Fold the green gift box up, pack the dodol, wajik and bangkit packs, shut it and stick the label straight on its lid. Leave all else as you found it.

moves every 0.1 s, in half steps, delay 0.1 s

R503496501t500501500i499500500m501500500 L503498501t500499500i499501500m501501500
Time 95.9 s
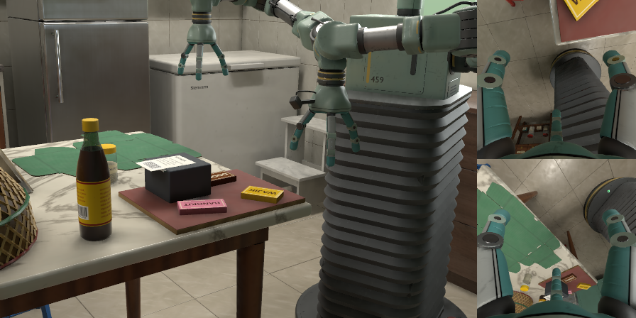C516 R471560696500600500584500446142t500418647i571541647m429541647e522501746 L550585561500600500416500554142t500582647i571459647m429459647e615516535

R508498481499500498500t500509500i492496500m508496500 L507494491498494501500t500491500i492505500m508505500
R512498451498500497500t500512500i490494500m510494500 L513490476498482504500t500488500i490506500m510506500
R519498414495502496500t500511500i491494500m509494500 L522484459495470508500t500489500i490505500m510506500
R523498391494502494500t500508499i491495499m509495499 L528482446493462509500t500492500i491505500m509505500
R526498377493502492500t500506500i491495500m509495500 L531480439492458510500t500494500i490505500m510505500
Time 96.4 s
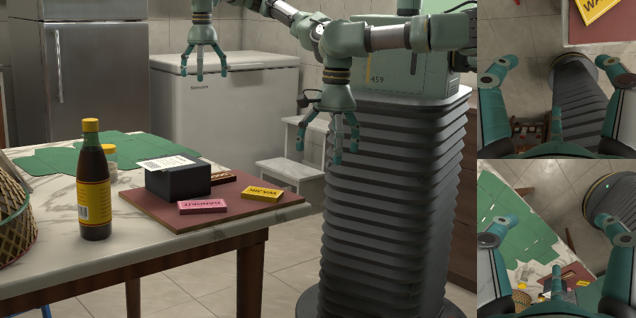C516 R473560686502600498584497446123t500430647i560535647m440535647e517502744 L552583556498600498410499543123t500570647i560465647m440465647e619516534

R527498374492502491500t500505500i491495500m509495500 L531478439491456508500t500495500i490506500m510505500
R527498374492502491500t500506500i490494500m510494500e405558427 L531478439492456510500t500495500i491506500m510505500
R525498375492502491500t500507500i490494500m510494500e401578417 L531478442492456510500t500493500i490506500m510506500
R525500387493502492500t500508500i490494500m510494500e405594408 L528480446492460510500t500492500i490506500m510506500
R521498406494502494500t500508500i490494500m510494500e416616406 L524482455493468509500t500492500i490506500m510506500
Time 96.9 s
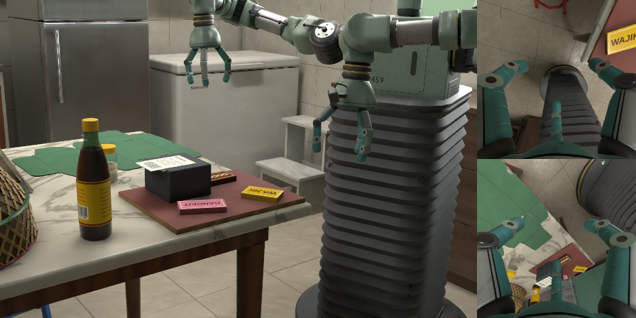C516 R479560658509599493583489445095t500440647i546527647m454527647e497513730 L559579542493599490401494511095t500560647i546474647m454473647e630514529

R517500427494502494500t500508500i491495500m509495500e428634399 L520486463495474508500t500492500i490506500m510506500
R516498430494502494500t500508500i496498500m504498500e438624393 L520486467498476508500t500492500i490506500m510506500
R522500412493502492500t500508500i496498500m504498500e449590384 L522484459496470509500t500491500i489506500m510506500
R526498391493502492500t500510500e457550377 L527482449496464512500t500489500i489506500m511506500
R528496376493502492500t500505499i490494498m510494498e464524377 L531480439495458515500t500488500i489506500m511507500
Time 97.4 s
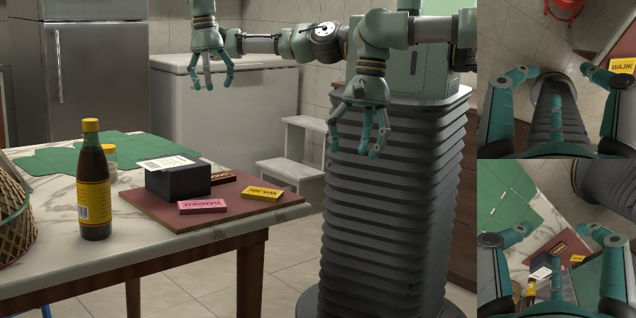C516 R482561638514598489581482444073t500452647i537522647m463521647e482538707 L563576533489598484402487488064t500547647i532482647m468482647e638514527

R529496373493502492500t500502500i499499500m501499500e472510384 L533478438495456515500t500488500i489506500m511507500
R527496374493502492500t500505499i494496499m506497499e480500389 L533478438495458515500t500487500i489506500m511507500
R526498377493502492500t500502501i504502501m496502501e486494392 L532478441495458515500t500487500i489507500m512507500
R526498377493502492500t500502500e493500390 L531478442496458516500t500487499i490506499m510506499
R525498375492502491500e499506389 L530478440497458518500t500487499i494503499m506503499
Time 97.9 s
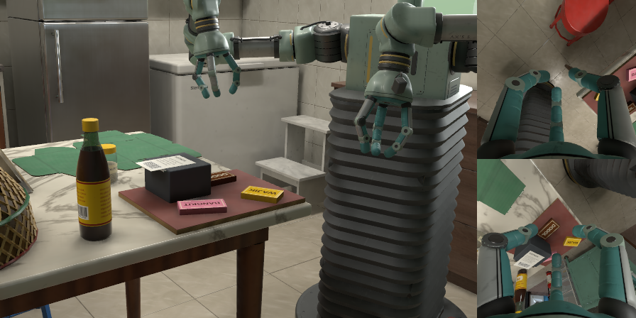C516 R488561610520597484579475444061t500459647i532519646m468519646e475540681 L569572518484596476413475458027t500528647i516491647m484491647e648514525

R527498374492502491500m498501500e506512382 L531478439498458520500t500487499i496502499m504502499
R527500374492502491500 L531480439498460520500t500497500i496502499m504502499
R528498376493502492500 L531480439498460520500t500493496i486508493m514508493
R525498375493504492500 L531480442498460520500t500496500i499500500m500500501
R526498377493504492500 L527482449499464517500t500492498i493504496m507504496
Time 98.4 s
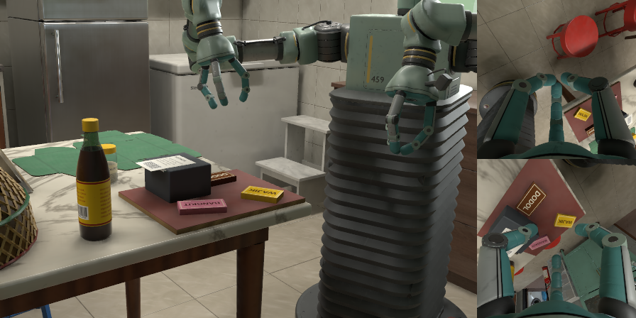C516 R494561581526594479576467444066t500459646i535520647m465520647e477542656 L575567504479593469435463433003t500515645i506497644m494497644e658516525

R525500375491502493500 L525484457499470514500t500502502i504497502m496496502
R526498377490502492500 L514488473498480508500t500501500i499500499m501500499
R525498378492502491500 Lt500501502i504497502m496497502
R523498391493502492500 L502496499
R520498409494502494500
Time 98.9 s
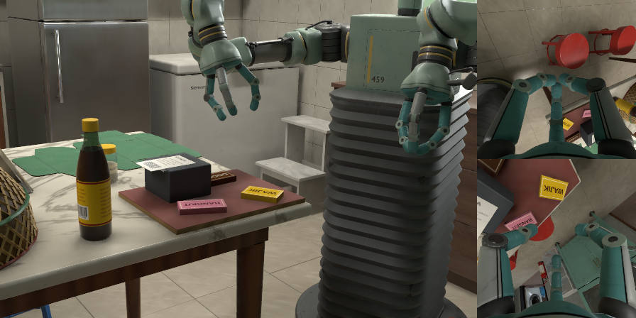C516 R499561552533591474572458445066t500459646i535520647m465520647e485541632 L579565496477591464451457424006t500513646i509495645m492495646e663517524

R514498445
hold
hold
hold
hold
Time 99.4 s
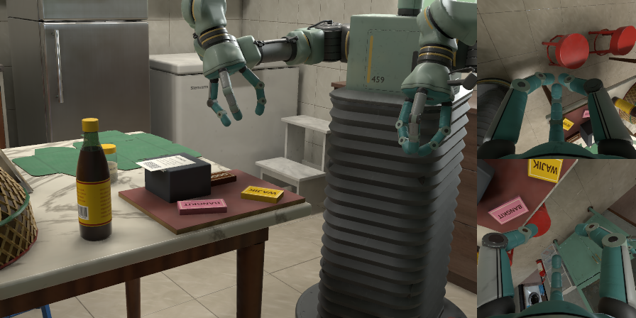C516 R501561542534590472571456445066t500459646i535520647m465520647e491539622 L579565496477590464451457424008t500512647i511494646m490494647e663517524

R501498502
hold
L502496503
hold
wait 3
B500496498
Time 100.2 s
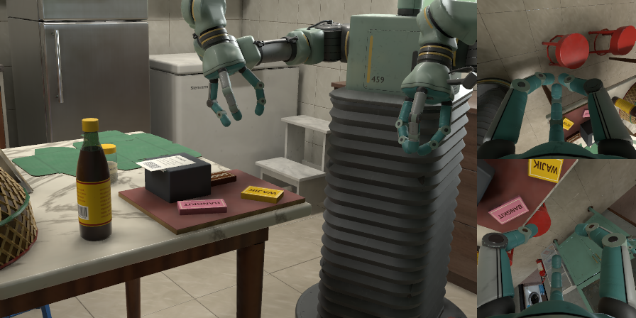C516 R501561542534590472571456445066t500459646i535520647m465520647e491539622 L579565497477591464451457424008t500512647i511494646m490494647e663517524

B499488495
B499479491
B498470488
B498462484
B497454481
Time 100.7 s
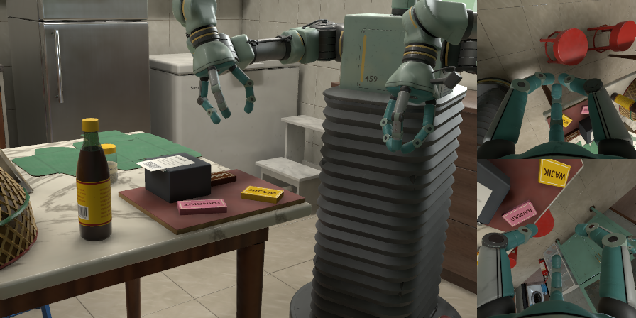C516 R493561549533590472570456444066t500459646i535520647m465520647e484539629 L570565501476591465450457425008t500512647i511494646m490494647e654517528

L499496505500500500500 B497448478
B496442475
L500496504 B496437473
B495432471
B495429470
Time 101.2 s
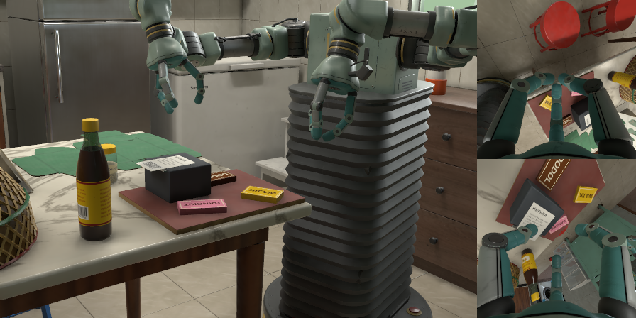C516 R463561576531590469565456438066t500459646i535520647m465520647e461539656 L536565523474591467444458429008t500512647i511494646m490494647e622517542

B494427469
B494425468
B494425468
B495426469
B495429470
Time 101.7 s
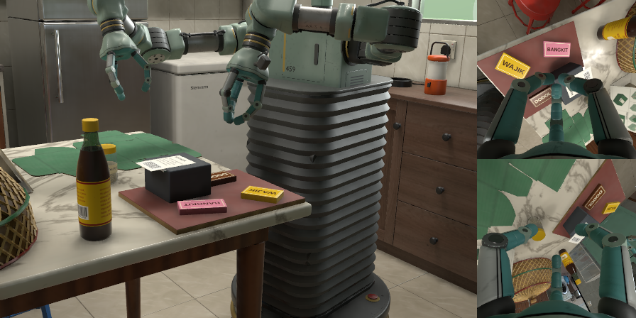C516 R426561617528590466558456431066t500459646i535520647m465520647e433539697 L493565556470591470436458436008t500512647i511494646m490494647e580517565

B495431471
B496435472
B496440475
B496447477
B497454480
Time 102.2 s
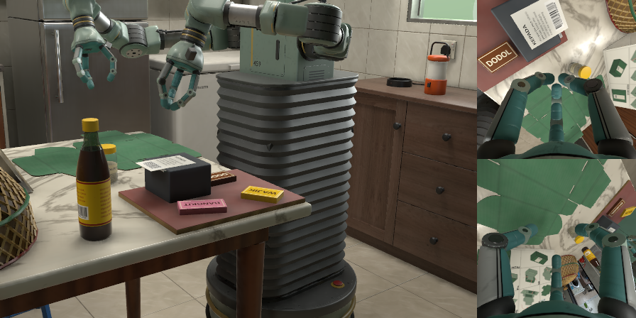C516 R396561658524590463551456426066t500459646i535520647m465520647e411539736 L456565591467591473430458443008t500512647i511494646m490494647e545517591

B498461483
B498468487
B499477490
B499486494
hold
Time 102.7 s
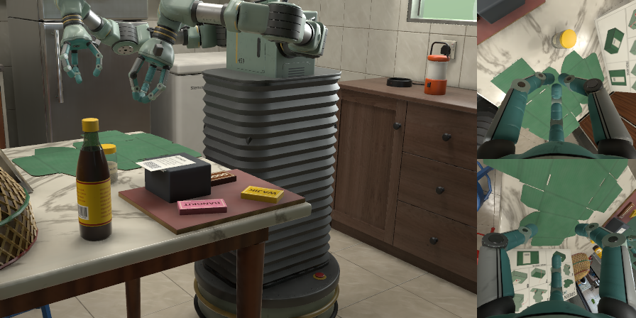C516 R381561682522590461546456423066t500459646i535520647m465520647e401539759 L437565611466591475427458447008t500512647i511494646m490494647e526517606

hold
hold
hold
hold
hold
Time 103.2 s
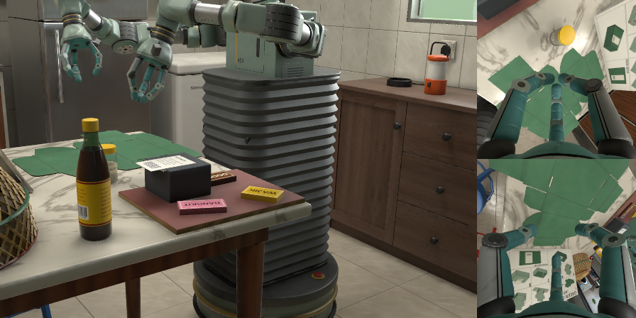C516 R381561683522590462546456423066t500459646i535520647m465520647e400539761 L437565612466591475427458447008t500512647i511494646m490494647e525517607

hold
hold
hold
R503498501
R501506502e501508495 L501506502e494512501
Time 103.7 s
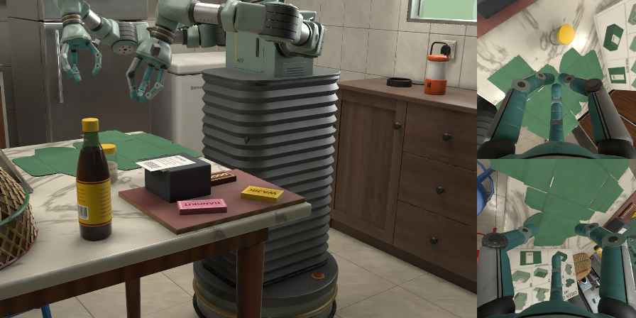C516 R381561683522590462546456423066t500459646i535520647m465520647e400539761 L437565612466591475427458447008t500512647i511494646m490494647e525517608

R501520502e501520495 L501520502e494524501
R504536502e501538495 L501536502e494542501
R503550501e501550495 L503550501e496552500
R503558501e501558495 L503558501e496560500
R501556502e501556495 L503558501e496560500
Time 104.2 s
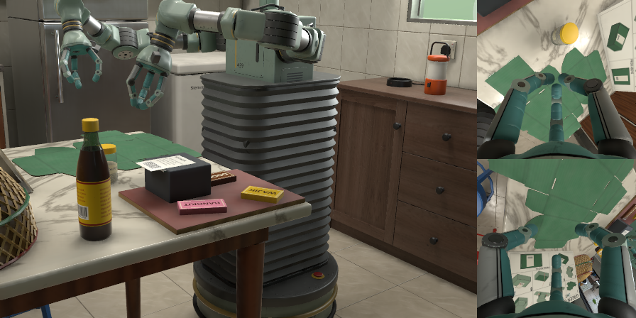C516 R381567683522590462546456423066t500459646i535520647m465520647e400545761 L437571612466591475427458447008t500512647i511494646m490494647e525523607

R504554502e501554495 L501554502e496558500
R502546503e501548495 L501544502e494552501
R504544502e501546495 L501542502e494550501
R501542502e500544493 L501542502e494548501
R503544501e500546493 L501546502e494550501
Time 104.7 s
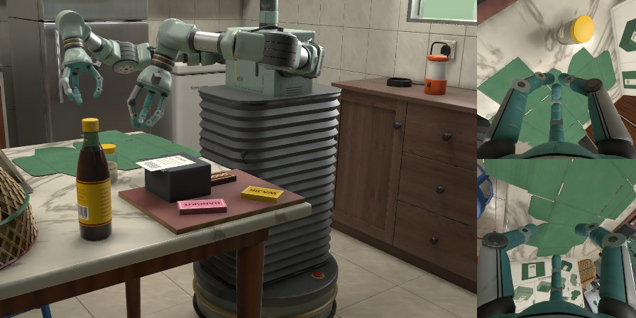C516 R381580683522590462546456423066t500459646i535520647m465520647e400557761 L437583612466591475427458447008t500512647i511494646m490494647e525535607

R501546502e500548493 L501546502e496552500
R503544501e501546495 L503544501e496550500
R503540501e501542495 L504540502e496546500
R503532501e500536493 L503532501e497540502
R503520501e500526493 L501520502e495532503
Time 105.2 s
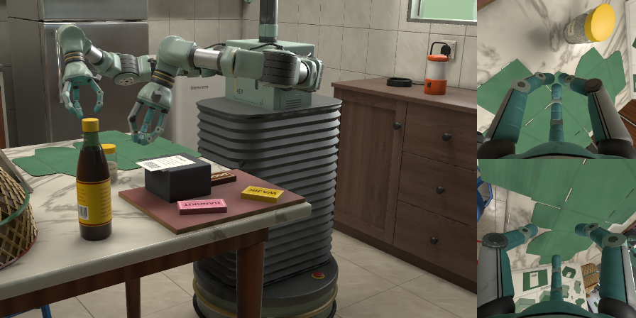C516 R381590683522590462546456423066t500459646i535520647m465520647e400568761 L437594612466591475427458447008t500512647i511494646m490494647e525545607

hold
hold
R502496503
hold
hold
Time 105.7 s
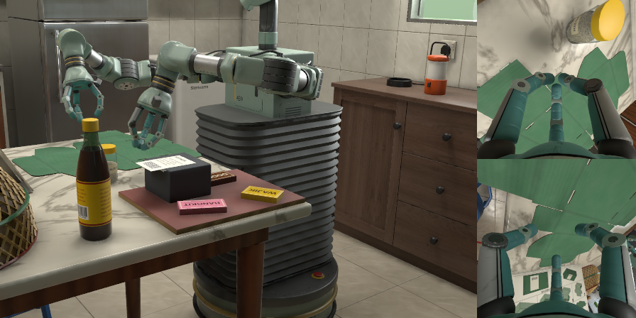C516 R381593683522590461546456423066t500459646i535520647m465520647e400571761 L437596612466591475427457447008t500512647i511494646m490494647e525549608

R501502502 L503504501
R504520502 L507520503
R508540505 L508542505
R509554504502500499500 L508554505
R508554505 L508556505
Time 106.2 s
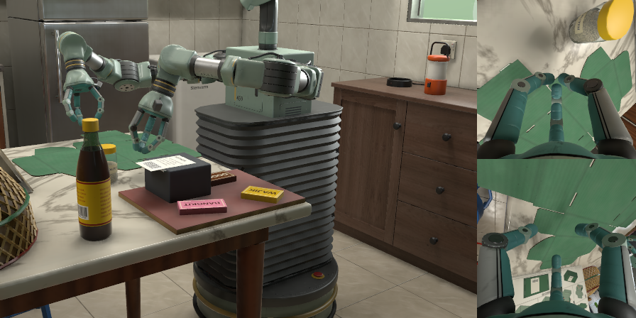C516 R381596684522590462546456423066t500459646i535520647m465520647e400573762 L437600613466591475427458447008t500512647i511494646m490494647e525551607

R505542504 L507544503
R504532502500498500500 L505534501
R503524501 L503524501
R503522501 L503522501
R501516502 L501514502
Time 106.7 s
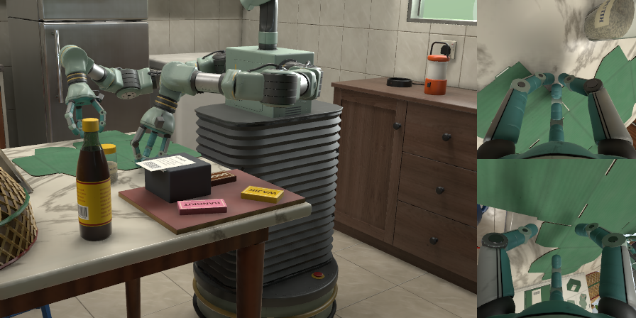C516 R382606684523590462547456423066t500459646i535520647m465520647e401580763 L438610613466591475427458447008t500512647i511494646m490494647e526557606

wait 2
Rt500498501 L500504500i500499501
Lm499498501
Rt500497501 Li500498501
R503506501t500496501 L500508500
R503510501 L500512500
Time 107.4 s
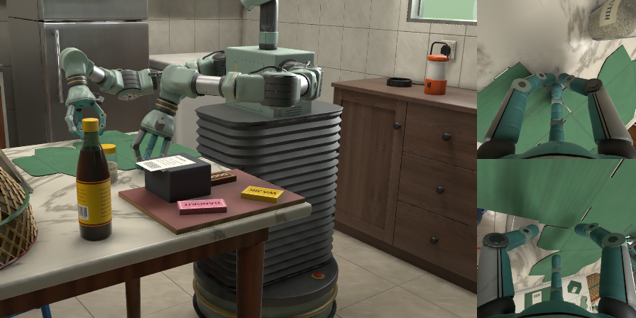C516 R382608684522590463547457423064t500461646i535520647m465520647e401581763 L438612613465590475427457447007t500512647i510495646m490495646e526558606

Lm499497501
Rt500495502 Li500497502
Rt500494502 Li500496502m498496502
Rt500493502
Li501495502
Rt500492502 L500510500m498495502
R505506501t500491502 L504506502i502494503m498495503
R510502505 L508502505
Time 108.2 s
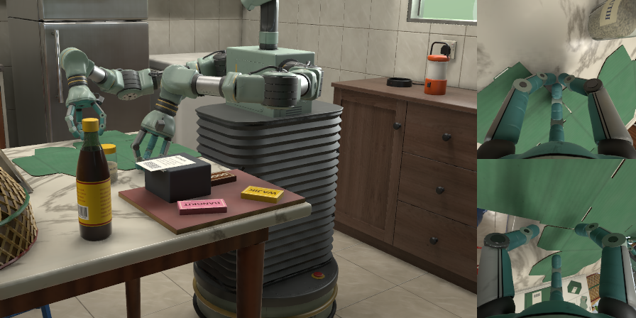C516 R382608684522590463547457423064t500462646i535520647m465520647e401581763 L438612613465590475427457447006t500512647i509496646m490495646e525558606

R515500510t500491501 L512500509i502493503
R520500514t500491501 L517500513i502493502m497494503
R521500515t500491501 L519502516i503493502m497494502
R521502515 L518502515m497494502
R527504521 L521504515
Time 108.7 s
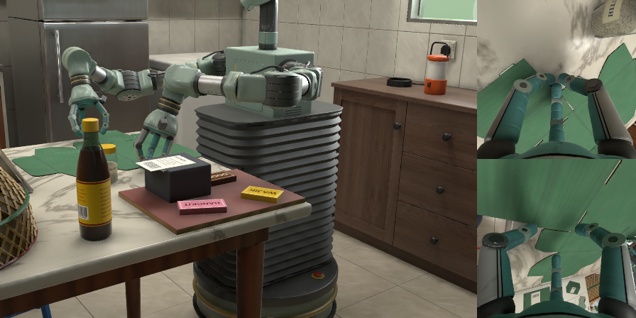C516 R384607686522590463547457423066t500458647i535520647m465520647e400582766 L440611615465590475427457447007t500512647i509494647m490495647e527557606

R533504527 L526504520
R537504531 L528504523
R537504531t500495500 L528504523
R533504524e504524519 L524504521i503495501m498495501
R526504520t500496500 L519504516
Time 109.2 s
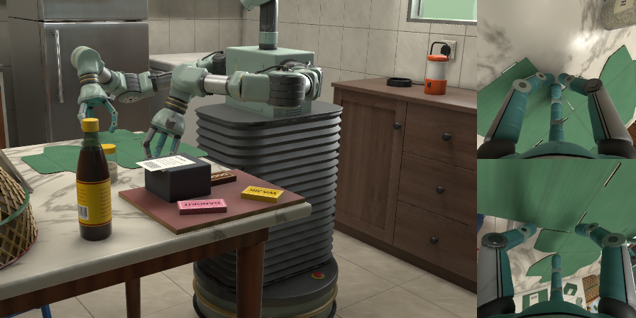C516 R391607691521590462547457423067t500457647i535520647m465520647e400585772 L445611618465590475427457447008t500512647i510494647m489494647e530557605

R516504511
R509502507t500494501i503502500m497502500 L505500504m498495501
R497486499498502497500t500493501 L500486500
R483470494495504496500 L497470502
R458458497487510494500 L504456526m498497501
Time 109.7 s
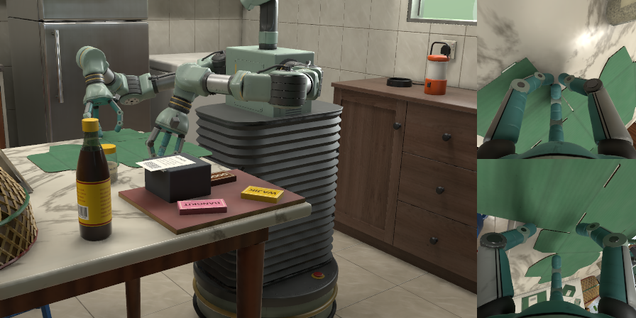C516 R393607693522590463547456423071t500456647i537521647m463521647e401587774 L447611620465590475427457447010t500512647i511492647m489492647e531557605

R438454505478514490500t500502500 L516448558i499503500m500503500
R422460510471520487500t500505500 L529448587i498504499m501504499
R414466505466522486500t500505499 L533454602i498504499m502504499
R414486477466524486500 L533470609
R420506448466522486500 L532488611
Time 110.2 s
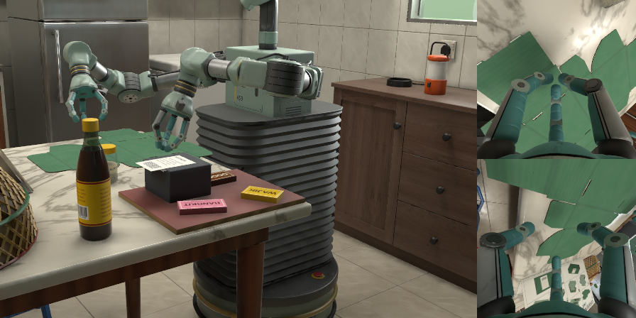C516 R379598693524581446534441427073t500455647i538522647m462522647e400585775 L450601633465590475427457447010t500512647i511493647m489493647e528550607

R433522431471520487500 L529502615
R447524431476516491500 L529508615
R469516456485512495500 L528510616
R488506479 L529510618
L529512618
